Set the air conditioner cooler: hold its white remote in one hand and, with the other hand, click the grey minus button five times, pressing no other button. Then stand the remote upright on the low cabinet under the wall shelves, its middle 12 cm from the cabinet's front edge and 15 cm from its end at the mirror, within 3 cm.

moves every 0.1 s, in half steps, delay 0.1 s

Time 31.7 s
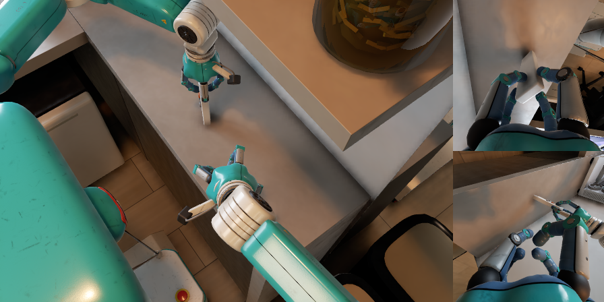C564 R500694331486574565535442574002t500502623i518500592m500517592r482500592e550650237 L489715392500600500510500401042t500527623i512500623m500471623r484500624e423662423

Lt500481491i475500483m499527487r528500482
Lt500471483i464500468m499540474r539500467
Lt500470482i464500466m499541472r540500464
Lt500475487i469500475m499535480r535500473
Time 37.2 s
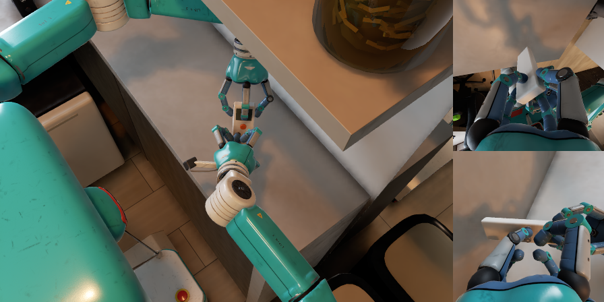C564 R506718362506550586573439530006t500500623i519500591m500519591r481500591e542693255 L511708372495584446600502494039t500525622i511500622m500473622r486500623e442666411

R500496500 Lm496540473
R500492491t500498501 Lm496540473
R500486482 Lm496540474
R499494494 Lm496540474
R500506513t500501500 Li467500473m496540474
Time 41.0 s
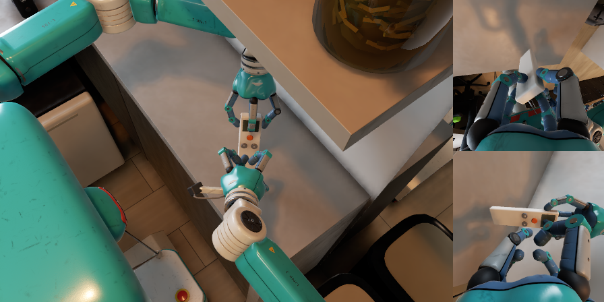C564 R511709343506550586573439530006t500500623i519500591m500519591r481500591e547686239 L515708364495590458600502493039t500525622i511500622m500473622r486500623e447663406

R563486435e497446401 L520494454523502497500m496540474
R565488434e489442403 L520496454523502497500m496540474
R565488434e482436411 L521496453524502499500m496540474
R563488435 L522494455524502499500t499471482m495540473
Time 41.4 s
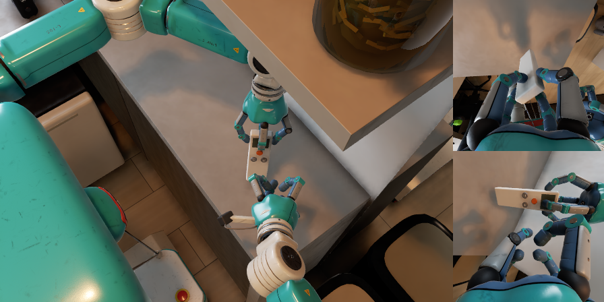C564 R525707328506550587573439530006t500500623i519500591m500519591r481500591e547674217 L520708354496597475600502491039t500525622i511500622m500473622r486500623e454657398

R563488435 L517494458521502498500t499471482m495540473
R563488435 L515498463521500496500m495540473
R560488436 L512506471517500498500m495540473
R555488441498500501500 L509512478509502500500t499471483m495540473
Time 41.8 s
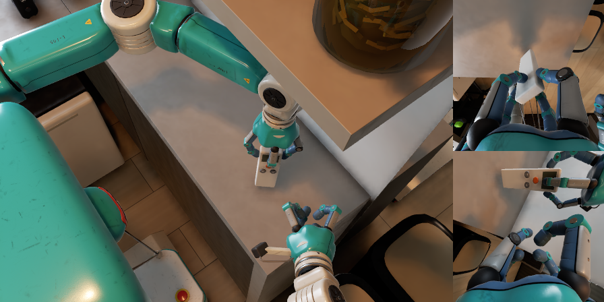C564 R540705314506550587573439530006t500500623i519500591m500519591r481500591e541659200 L524708346497600491600502491039t500525622i511500622m500472622r486500623e461653386

R544490453 L506514486t499471483m495540473
R529492470 L502512495502500499500t499471483m495540473
R521494478 L499510498t499471483m495540473
R518494482e490498485 L497508499m495540473
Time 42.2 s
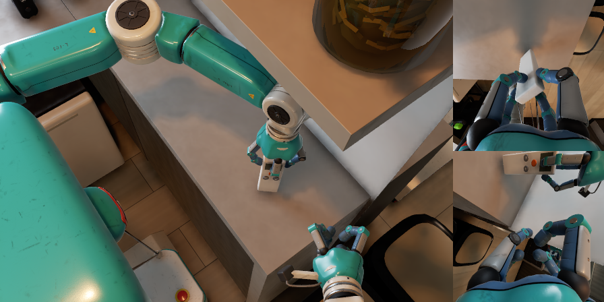C564 R549703305506550586573439530006t500500623i519500591m500519591r481500591e535646194 L526712344497600494599502490039t500525622i511500622m500472622r486500623e464654381

R512494485 L497506499m495540473
R504498489 Lm495540473
R499496498502500499500 Lm495540473
Lt499471483m495540474
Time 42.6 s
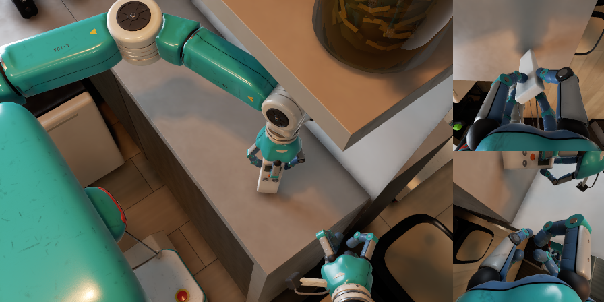C564 R552703303507550586573439530006t500500623i519500591m500519591r481500591e533646192 L526713343497600494599502490039t500525622i511500622m500472622r486500623e464655381

Lt499471483m495540474
L500498500t499471483m495540474
L498502501t499471483i468500476m495540473
L497506499t499471483m495540473
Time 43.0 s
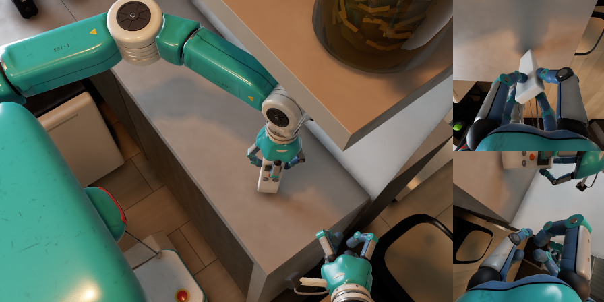C564 R552703303507550587573439529006t500500623i519500591m500519591r481500591e533646192 L526714344497600494599502490039t500525622i511500622m500472622r486500623e464655381

L499506498t499471483m495540474
L499506498m495540473
L498506501m495540473
L498506501m495540473r539500462
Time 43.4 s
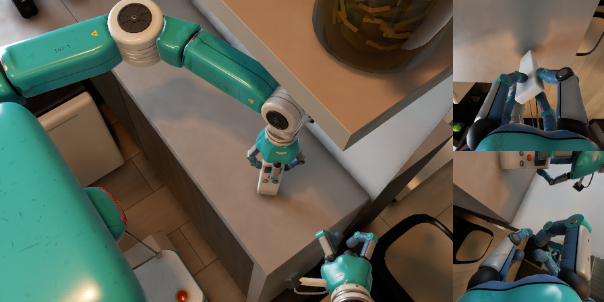C564 R552703303507550587573439530006t500500623i519500591m500519591r481500591e534646192 L526716343497600494599502490039t500525622i511500623m500472622r486500623e464656381

L499496498m495540473
L499496498t499471483m495540473r539500463
Lt499471483m495540473
Lt499471483m495540473
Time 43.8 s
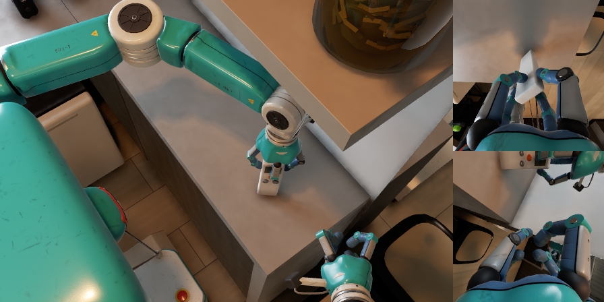C564 R552703303507550587573439530006t500500623i519500591m500519591r481500591e534646192 L526716343497600494599502490039t500525622i511500623m500472622r486500623e464656381

Lm495540473
Lt499471483m495540473
L498498501t500484493i482500490m498523490r524500485
Lt500501500i499500500m500501500r501500500
Lt500502500i501500500m500499500r499500500
Lt500503500i503500500m500498500r498500500
Lt500503500i503500500m500497500r497500500
Lt500508500i512500499m500493500r489500499
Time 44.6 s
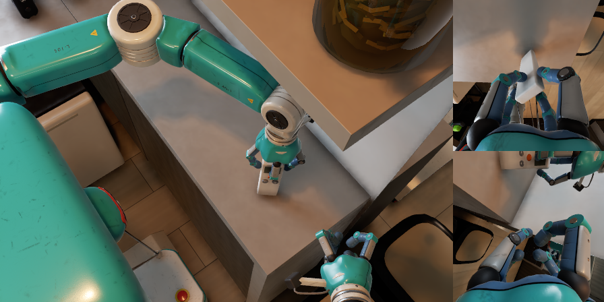C564 R552703303507550587573439530006t500500623i519500591m500519591r481500591e534646192 L526715344497600494599502490044t500528622i513500623m500470623r484500623e464656381

Lt500516501i528500500m500483500r474500499
Lt500520501i531500500m500480500r471500500
Lt500513500m500485500r478500500
Lt500505500m500494500
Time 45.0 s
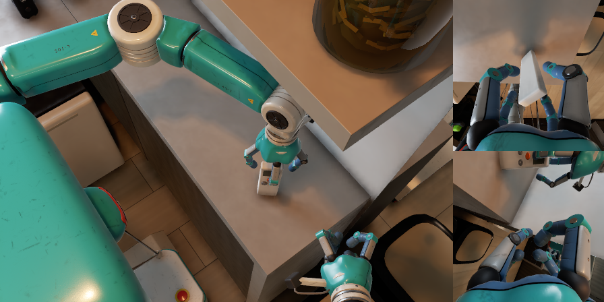C564 R552703303507550587573439530006t500500623i519500591m500519591r481500591e534646192 L526716344497600494599502490071t500542623i533500624m500457623r465500623e464656381

Lm500501500
hold
L499488498
L499470498
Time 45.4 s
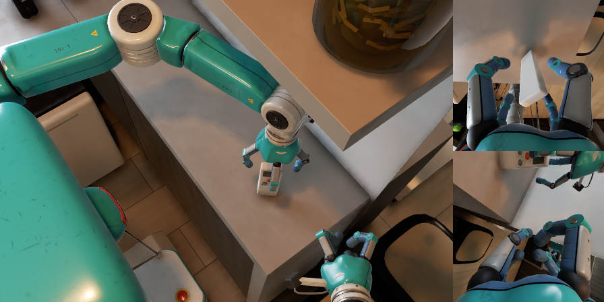C564 R552703303507550587573439530006t500500623i519500591m500519591r481500591e534646192 L526716344497600494599502490081t500547623i546500623m500452623r454500623e464656381

L498452501
L498440501
L486440507
L463446521
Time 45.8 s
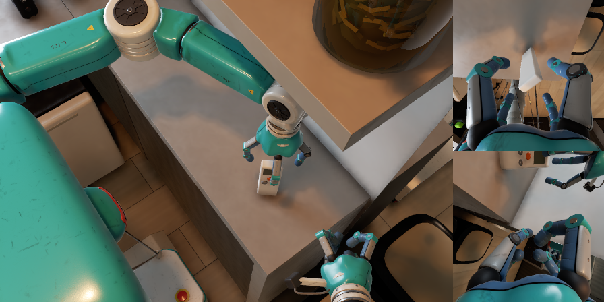C564 R552703303507550587573439530006t500500623i519500591m500519591r481500591e534646192 L526707344497600494599502490081t500547623i546500623m500453623r454500623e463652381

L439462535
L427480541
L422492546
L422496546
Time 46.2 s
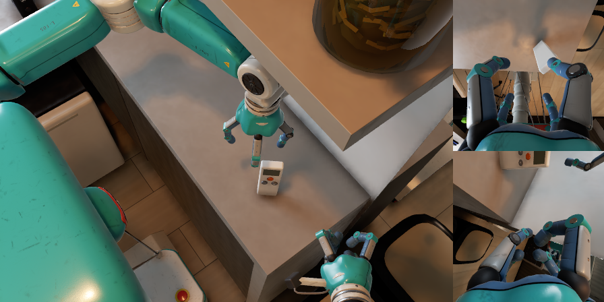C564 R552703303507550587573439530006t500500623i519500591m500519591r481500591e534646192 L514699351498600494599502490081t500547623i546500623m500453623r454500623e455646395

L420494547
L420494547
L428496543
L441496534
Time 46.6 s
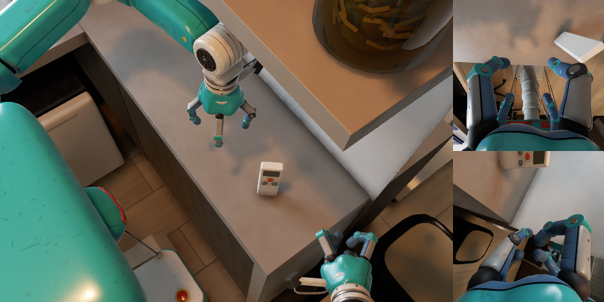C564 R552703303507550587573439530006t500500623i519500591m500519591r481500591e534646192 L496698361498600494600502490081t500547623i546500623m500453623r454500623e441645410

L462496522
L484496508
L496498500
hold
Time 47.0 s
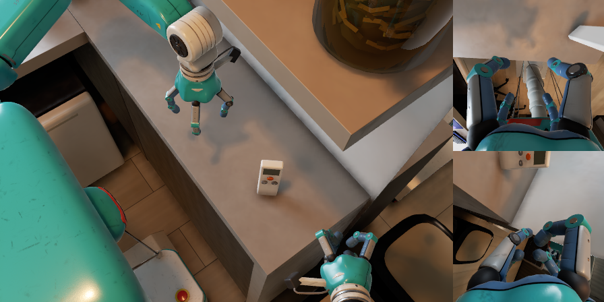C564 R552703303507550587573439530006t500500623i519500591m500519591r481500591e534646192 L488698366497600494599502490081t500547623i546500623m500453623r454500623e433645416

hold
hold
hold
hold
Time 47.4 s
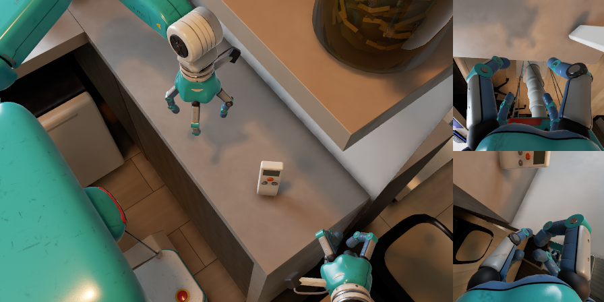C564 R552703303507550586573439530006t500500623i519500591m500519591r481500591e534646192 L488698366497600494599502490081t500547623i546500623m500453623r454500623e433645415

hold
hold
hold
hold
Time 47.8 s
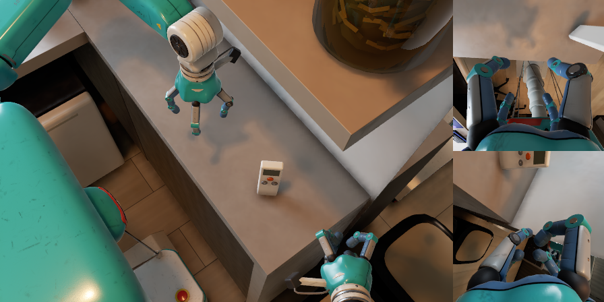C564 R552703303507550587573439530006t500500623i519500591m500519591r481500591e534646192 L488698366497600494599502490081t500547623i546500623m500453623r454500623e433645415

hold
hold
hold
hold
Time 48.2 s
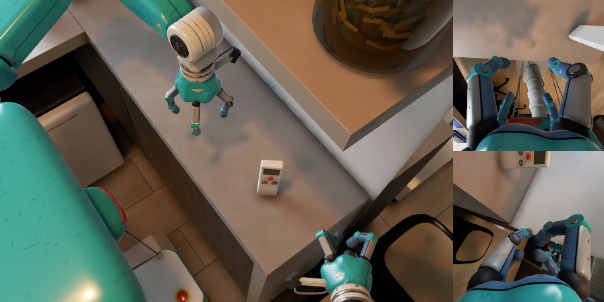C564 R552703303507550587573439530006t500500623i519500591m500519591r481500591e534646192 L488698366497600494599502490081t500547623i546500623m500453623r454500623e433645415

hold
hold
hold
hold
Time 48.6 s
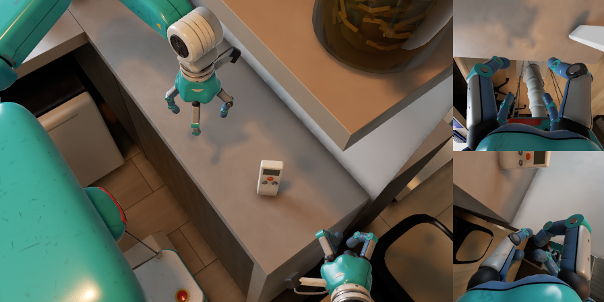C564 R552703303507550587573439530006t500500623i519500591m500519591r481500591e534646192 L488698366497600494599502490081t500547623i546500623m500453623r454500623e433645415

hold
hold
hold
hold
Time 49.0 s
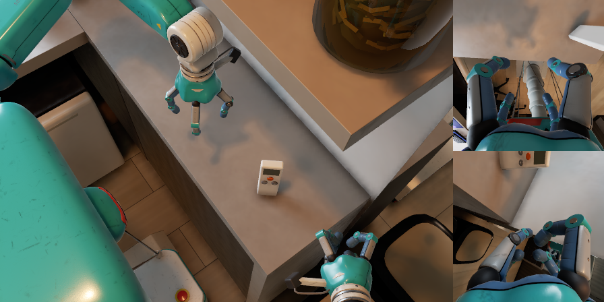C564 R552703303507550587573439530006t500500623i519500591m500519591r481500591e534646192 L488698366497600494599502490081t500547623i546500623m500453623r454500623e433645415

done
